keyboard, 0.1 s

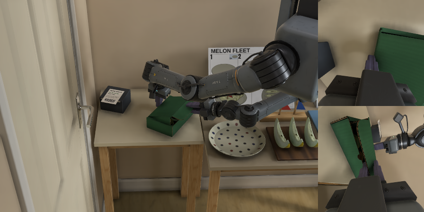R 139 1191 1636, -80 30 52, -25 -95 16, 19. L -3 1228 1716, -2 98 17, 85 11 -52, 0. Base. Camera 1289, 0 59 81, 100 0 0

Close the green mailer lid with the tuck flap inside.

R> f3 w1 k2 l3 x4
